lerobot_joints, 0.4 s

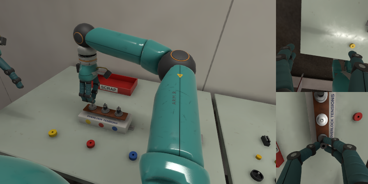R joints 132 37 -77 83 105 -94 -98, 512 31 106, 0 1 -100, -99 12 0, 6, tips 0 -12 145, 12 11 146, -12 12 146. L joints 151 98 -96 113 -64 100 -44, 430 318 180, 0 0 -100, 0 -100 0, 126, tips 0 75 145, 12 -74 147, -12 -74 147. Torso joints 341. Base. Camera 23 -199 482, 83 9 -55, 15 -99 6
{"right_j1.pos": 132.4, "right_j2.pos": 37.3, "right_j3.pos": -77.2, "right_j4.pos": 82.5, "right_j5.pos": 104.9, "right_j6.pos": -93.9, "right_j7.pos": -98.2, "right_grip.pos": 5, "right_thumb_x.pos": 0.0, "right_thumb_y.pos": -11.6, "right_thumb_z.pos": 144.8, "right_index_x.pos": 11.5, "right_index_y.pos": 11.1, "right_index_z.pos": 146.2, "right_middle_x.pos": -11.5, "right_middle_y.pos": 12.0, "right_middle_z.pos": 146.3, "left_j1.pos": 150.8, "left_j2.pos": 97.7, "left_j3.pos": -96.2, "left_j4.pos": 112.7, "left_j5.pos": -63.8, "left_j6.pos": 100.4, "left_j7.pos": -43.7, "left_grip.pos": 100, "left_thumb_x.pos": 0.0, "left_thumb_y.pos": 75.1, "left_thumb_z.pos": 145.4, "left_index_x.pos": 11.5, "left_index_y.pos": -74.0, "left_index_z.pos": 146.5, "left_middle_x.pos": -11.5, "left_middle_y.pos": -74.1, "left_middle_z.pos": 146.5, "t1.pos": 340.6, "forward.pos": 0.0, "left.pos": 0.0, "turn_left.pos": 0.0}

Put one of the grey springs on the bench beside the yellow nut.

{"right_j1.pos": 135.8, "right_j2.pos": 36.1, "right_j3.pos": -76.2, "right_j4.pos": 85.3, "right_j5.pos": 108.0, "right_j6.pos": -94.9, "right_j7.pos": -93.0, "right_grip.pos": 0, "right_thumb_x.pos": 0.0, "right_thumb_y.pos": -5.0, "right_thumb_z.pos": 142.1, "right_index_x.pos": 11.5, "right_index_y.pos": 6.1, "right_index_z.pos": 144.2, "right_middle_x.pos": -11.5, "right_middle_y.pos": 6.1, "right_middle_z.pos": 144.3, "left_j1.pos": 150.7, "left_j2.pos": 97.7, "left_j3.pos": -96.2, "left_j4.pos": 112.8, "left_j5.pos": -63.8, "left_j6.pos": 100.3, "left_j7.pos": -43.7, "left_grip.pos": 100, "left_thumb_x.pos": 0.0, "left_thumb_y.pos": 75.1, "left_thumb_z.pos": 145.4, "left_index_x.pos": 11.5, "left_index_y.pos": -74.0, "left_index_z.pos": 146.5, "left_middle_x.pos": -11.5, "left_middle_y.pos": -74.0, "left_middle_z.pos": 146.5, "t1.pos": 341.2, "forward.pos": 0.0, "left.pos": 0.0, "turn_left.pos": 0.0}
